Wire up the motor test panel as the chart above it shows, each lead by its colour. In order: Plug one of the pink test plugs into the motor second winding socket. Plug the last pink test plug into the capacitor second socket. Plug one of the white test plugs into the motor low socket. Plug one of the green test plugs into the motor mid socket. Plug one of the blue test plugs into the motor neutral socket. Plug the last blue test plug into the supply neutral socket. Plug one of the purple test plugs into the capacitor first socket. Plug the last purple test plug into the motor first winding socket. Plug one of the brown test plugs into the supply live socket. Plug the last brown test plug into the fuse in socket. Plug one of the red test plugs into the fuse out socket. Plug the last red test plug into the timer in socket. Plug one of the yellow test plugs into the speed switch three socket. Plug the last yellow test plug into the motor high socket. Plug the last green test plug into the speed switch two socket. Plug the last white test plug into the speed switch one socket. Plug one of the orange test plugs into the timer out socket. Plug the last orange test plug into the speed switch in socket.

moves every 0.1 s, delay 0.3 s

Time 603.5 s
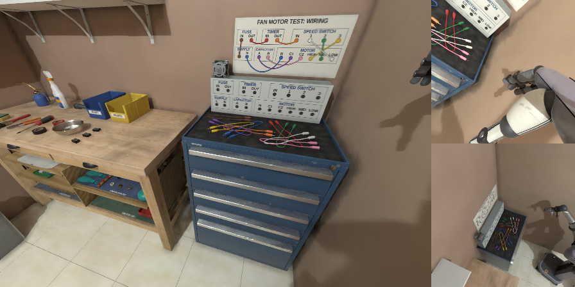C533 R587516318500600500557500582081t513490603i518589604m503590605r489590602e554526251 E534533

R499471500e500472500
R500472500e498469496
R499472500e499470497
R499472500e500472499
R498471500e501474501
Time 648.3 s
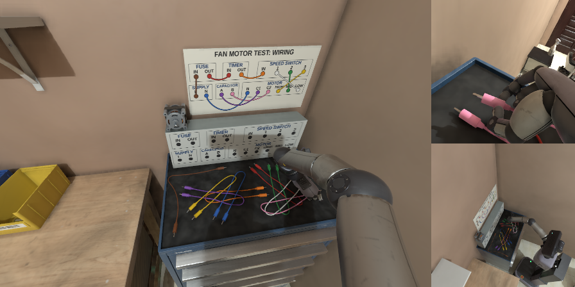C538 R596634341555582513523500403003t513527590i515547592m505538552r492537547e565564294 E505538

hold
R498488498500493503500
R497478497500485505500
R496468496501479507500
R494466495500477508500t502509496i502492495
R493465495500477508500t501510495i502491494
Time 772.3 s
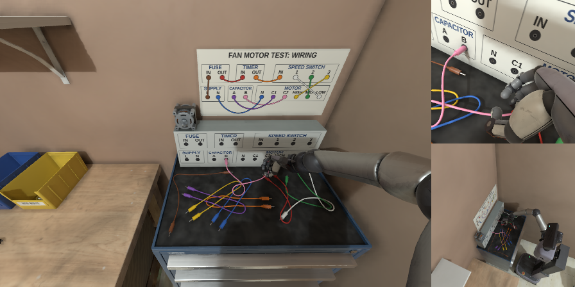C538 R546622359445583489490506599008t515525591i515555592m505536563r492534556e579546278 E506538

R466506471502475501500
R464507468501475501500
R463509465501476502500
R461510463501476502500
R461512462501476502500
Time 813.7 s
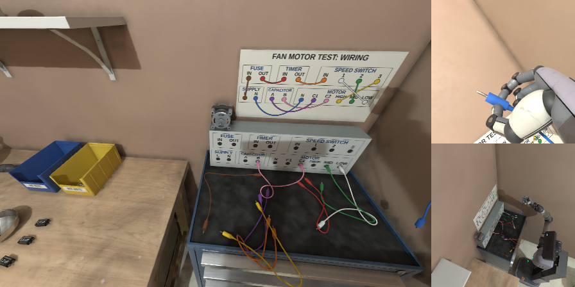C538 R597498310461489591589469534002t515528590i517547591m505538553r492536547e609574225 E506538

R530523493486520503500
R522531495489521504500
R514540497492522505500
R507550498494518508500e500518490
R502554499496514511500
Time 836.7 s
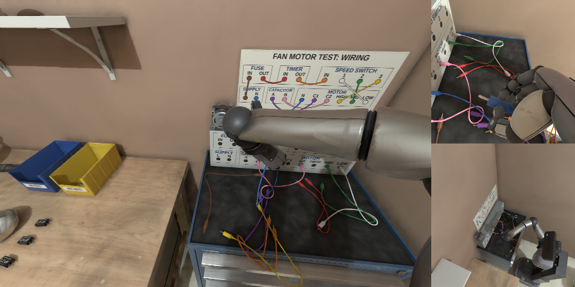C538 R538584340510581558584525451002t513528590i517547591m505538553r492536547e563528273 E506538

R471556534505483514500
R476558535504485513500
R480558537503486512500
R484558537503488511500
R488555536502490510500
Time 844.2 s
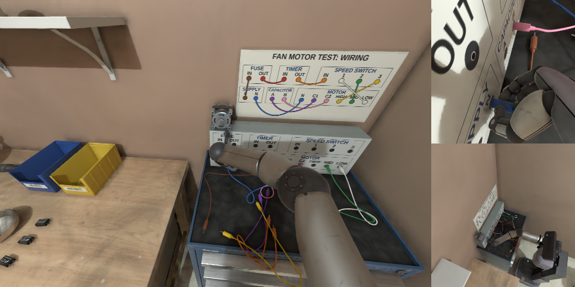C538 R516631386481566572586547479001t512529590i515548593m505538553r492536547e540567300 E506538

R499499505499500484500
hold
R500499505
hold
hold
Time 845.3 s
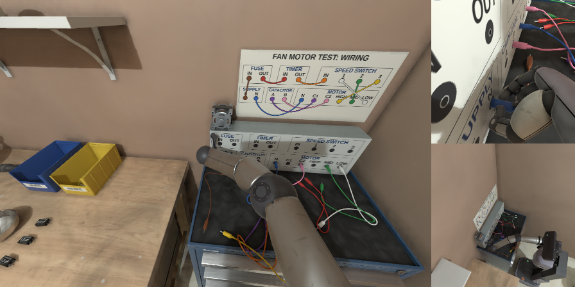C538 R516631385500571570595522479001t512529590i515549593m505537555r492535549e530570299 E506538

R501483483499500499500t500498500i500501500
R503483473m500500503r500500501
R509486460497501498500t500501500r500500499
R516491449495501498500
R524497443493500497500
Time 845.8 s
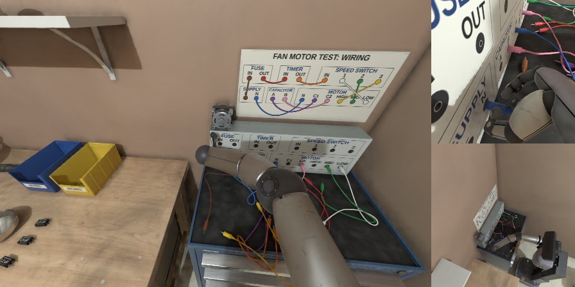C538 R516627382500571570595521479009t515524591i514555592m506537561r492534557e532565298 E506538

R528502442493498497500
R529504446495493496500
R528504450497487496500
R527504451498481496500
R527504449498479496500
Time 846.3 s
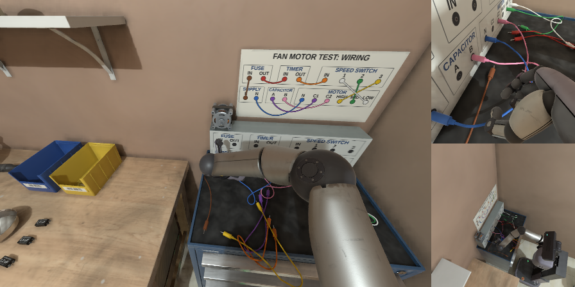C538 R524624360502576565596516478008t515525590i515555592m506537562r492534556e547548293 E506538

R529505446497479495500
R531506444496480494500
R531508446496482493500
R528510451496483492500
R520514466496485493500
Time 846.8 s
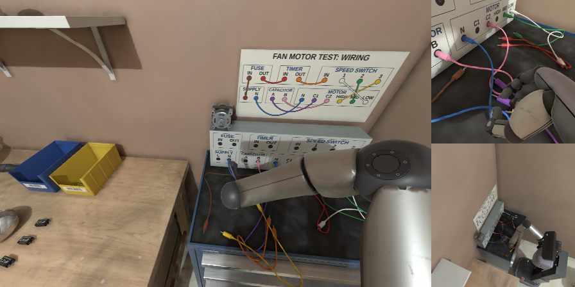C538 R536626339490578562599510505008t515525590i515555592m506537562r492534556e562538283 E506538

R512516482497487494500
R505513494498492496500
hold
hold
hold
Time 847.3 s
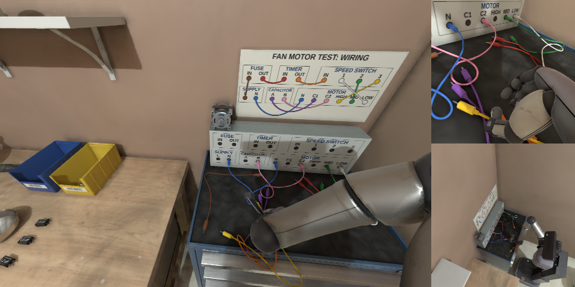C538 R545631323484582555596501527008t515525590i515555592m506537562r492534556e569537278 E506538

hold
R497503506498500499500
R494506513496500498500
R492508519494500498500
R491508520494500498500
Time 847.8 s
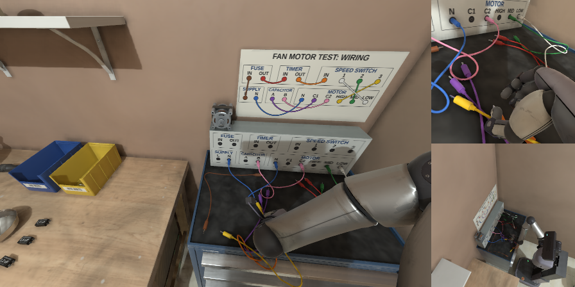C538 R545633323484582554596500529008t515525590i515555592m506537562r492534556e569537279 E506538

R491508521494501498500
R492509519494501498500
R493510516
R495512511
R497512508
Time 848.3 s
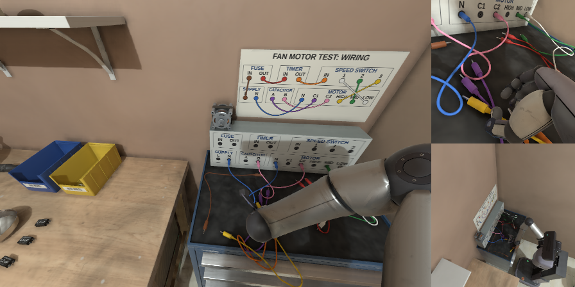C538 R543636330486587548596500529008t515525590i515555592m506537562r492534556e565539282 E506538

R498510505
R498506503
hold
hold
hold
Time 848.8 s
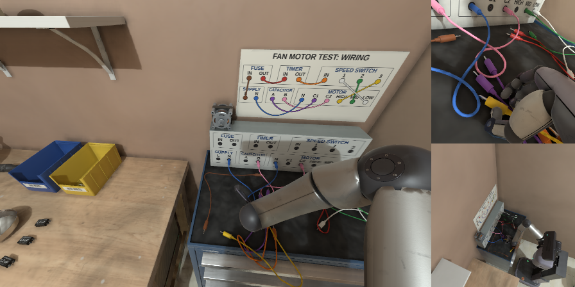C538 R541641335487588545596500528008t515525590i515555592m506537562r492534556e561543287 E506538

hold
hold
Rt500503500i500496500
Rt500504500i501495500
Ri501495500
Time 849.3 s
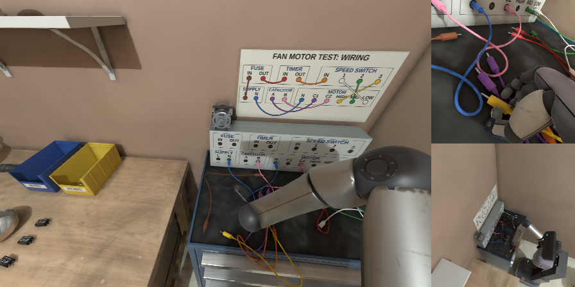C538 R541642335487588545596500528008t515525590i515555592m506537562r492534556e561544287 E506538

Ri501495500
Rt500497500i500498500
Rt501503498i501494497m500500499r500500499
Rt501510495i502489494m500500497r500500497
Rt501514493i502487492
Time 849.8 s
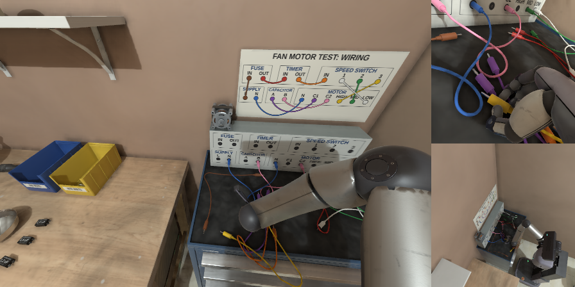C538 R541642335487588545596500528003t515528591i515549592m506537562r492534556e561544287 E506538

Rt501514493m500500497
R499496500i501487492m500500497r500500498
R499492500t501510495i500490494r500500498
R499487499t501506497i500493496m500500497r500500498
R499483499r500500498
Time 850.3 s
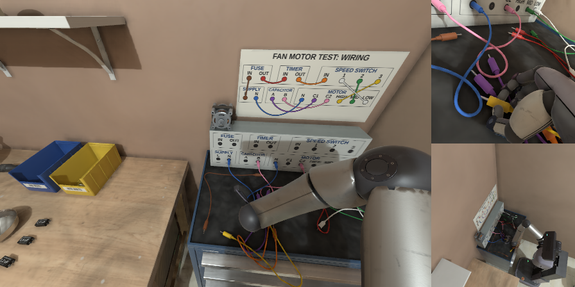C538 R541642335487588545596500528002t514528590i517547592m506537559r492534553e561543287 E506538

R499478499t501507497m500500498r500500498
R499475499m500500498r500500498
R499480499
Rm500501498r500501498
hold
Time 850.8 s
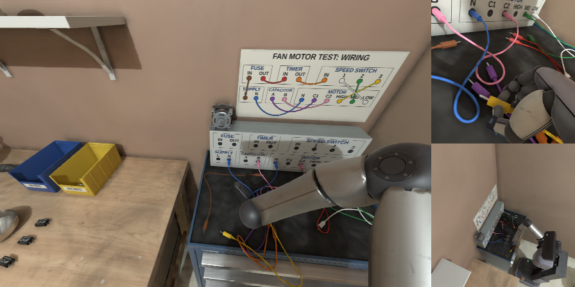C538 R541636335487588545596500528002t514528590i516547592m506537556r492534550e562540284 E506538

hold
hold
R502494499500508500500r500501499
R505488497500516500500
R507483496500522500500
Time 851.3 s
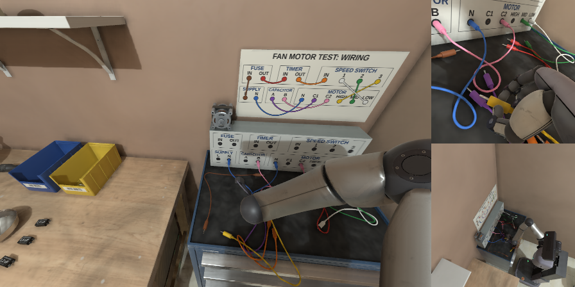C538 R541632335487588545596500528002t514528590i516547592m506538553r492535548e563537281 E506538

R509482496500524500500
R510482495500524500500
R512482495500525499500
R514483493500525499500
R517483492500525499500
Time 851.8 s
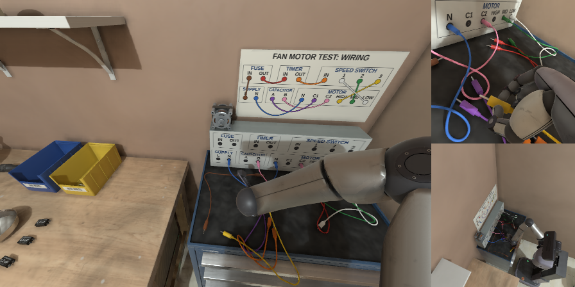C538 R545627334498588547600500504002t514528590i516547592m506538553r492536547e561535281 E506538

R521483491500524500500
R526484489501524500500
R536485484501524499500
R545487480501525499500
R554491476501524499500
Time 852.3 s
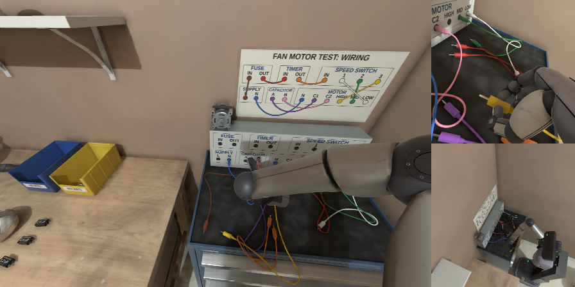C538 R552619331515588545595500469002t514528590i516547592m506538553r492536547e562533279 E506538

R559496473501524499500
R561503471501522499500
R561508470501521499500
R561513469501520499500i501492496
R559517470501521499500t501508497
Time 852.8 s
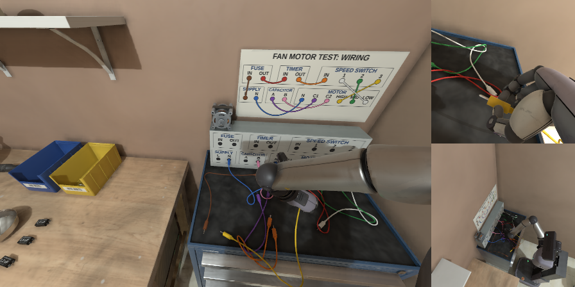C538 R571616323529587539581500441002t514528590i516547592m506538553r492536547e571532273 E506538

R553519473501522499500t501509496i501491495
R545521478501523499500t501510495i502490494
R534521484501524499500t501511495
R526521489500525499500t501509496i502491495
R520523493500525499500
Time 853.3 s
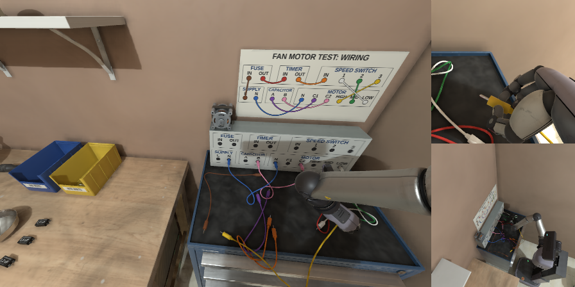C538 R596621311540587530559500419002t514528590i515547592m506538553r492536547e583536265 E506538

R516526494500524499500
R514528495500521498500
R511528496500518498500
R507523498500512498500
R502517499
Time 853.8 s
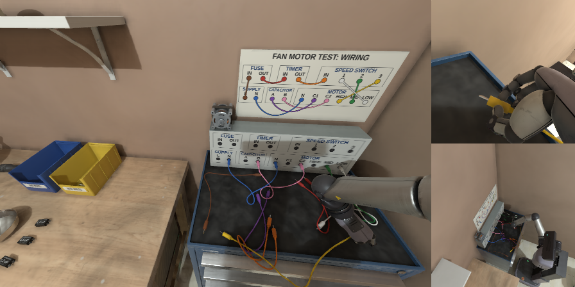C538 R609631305549586514527500404002t514528590i516547592m506538553r492536547e587544269 E506538

R500510499
R499507499
hold
hold
hold
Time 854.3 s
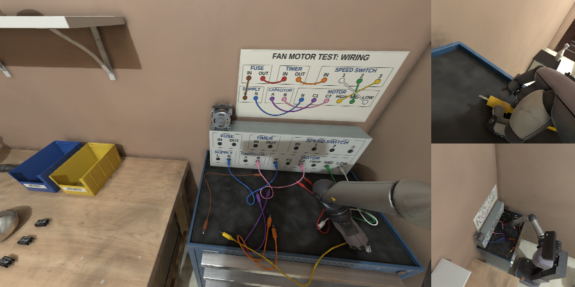C538 R612641304552585505510500401002t514528590i516547592m506538553r492536547e587552274 E506538

hold
Rt500504498i500495497
Rt499500500i500499500
Rt500498500i500502500
Rt500497500i500503500
Rt500496500i500504500
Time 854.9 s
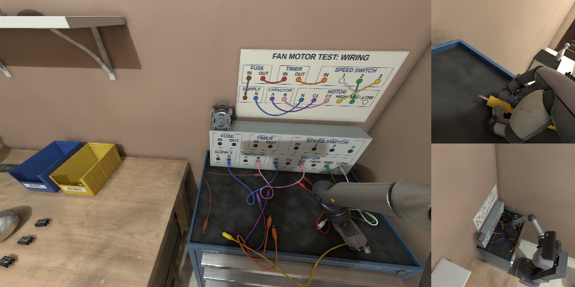C538 R612642304552585505510500401002t514528590i516547592m506538553r492536547e587553275 E506538

Rt500496500i500505500
Rt501499500m500499504r500499504
Rt501501500i499503499m500498506r500499505
R499498499i499501499m500499506r500500505
R499495499m500500505r500499505
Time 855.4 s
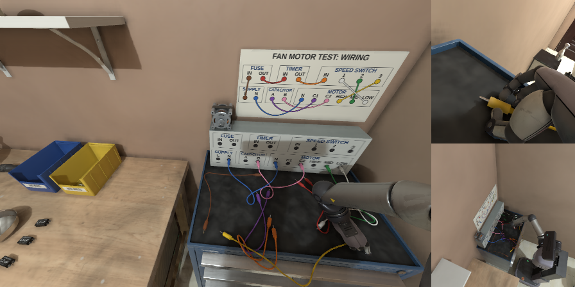C538 R612641304552585505510500401010t514523590i516553592m506538553r492536547e587553275 E506538

R499491499m500500504
R499486500r500499503
R495481500500496500500
R489475502500489499500
R481473504500482499500
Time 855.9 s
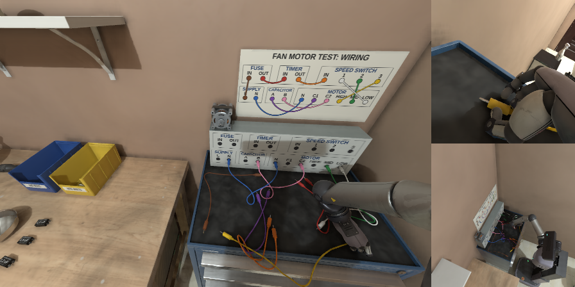C538 R612640304552585505510500401008t515524590i515554592m506536561r492534554e587552274 E506538

R472474507500478499500
R465478510500476499500
R460482512500475499500
R458485513500475499500
R457487513501475499500
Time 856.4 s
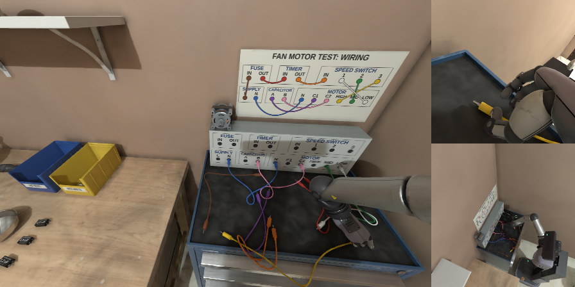C538 R606630306551585516530500405008t515524590i515554592m506536562r492534555e584542270 E506538

R457490513501476500500
R456492513500476500500
R456495513500475500500
R456497514500475499500
R457499514501475500500
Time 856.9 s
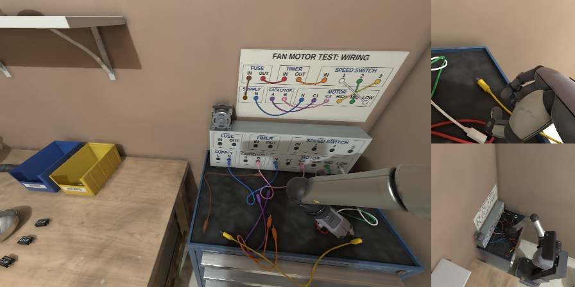C538 R588625312543584534562500421008t515524590i515554592m506536562r492534555e577536271 E506538

R457501514501475500500
R457503513501475500500
R457504513501475500500
R457505514501475500500
R458506515501475500500
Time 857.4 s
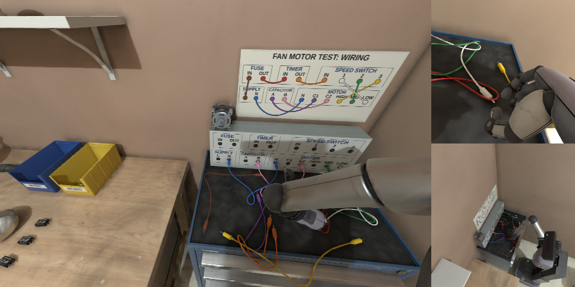C538 R572624318530584546584500445008t515524590i515554592m506536562r492534555e571534274 E506538

R460509516500475500500
R462511518500475500500
R468514519501477500500
R476516521501479500500
R485514517501484500500
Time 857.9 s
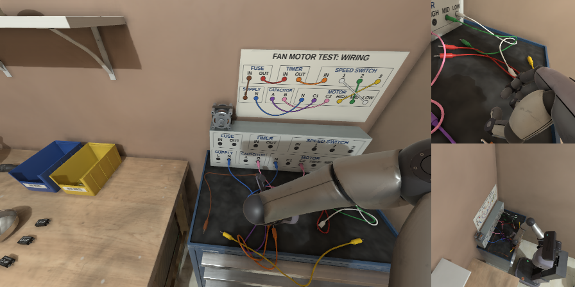C538 R553627326510583555598500482008t515524590i515554592m506536562r492534555e561534280 E506538

R492509511
hold
hold
hold
R499502505499500500500
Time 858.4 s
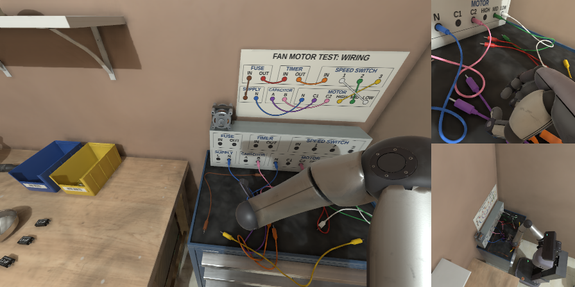C538 R545632333497583556600500506008t515524590i515554592m506536562r492534555e558537284 E506538

R498505512497499500500t500503499i500497499
R498507517496499500500t500502500i500498500
R497508519496499499500t500503499i500497499m500500499
R497508519496499499500t500500501i500500501m500501500
R497509518496498500500t500501499i500498499
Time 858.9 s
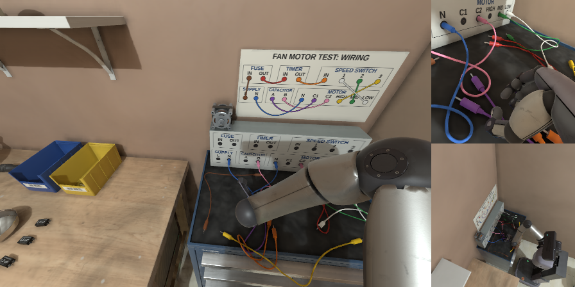C538 R544634335496583555600500507006t515526590i515553591m506536562r492534555e558538285 E506538

R498510513t500499501i500501501
R499512508499499500500t500499500i500501500
R499512504
R499510503
R498508502
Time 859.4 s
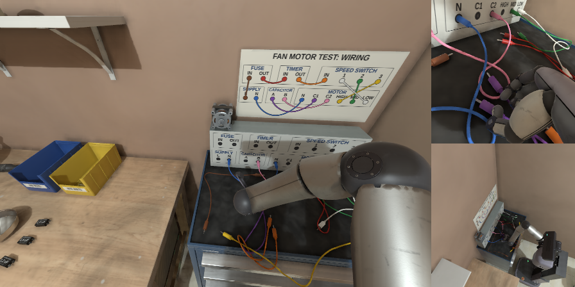C538 R543639343495586550600500509005t515527590i515552592m506537562r492534555e556543288 E506538

R499506501
R499504500
hold
hold
hold
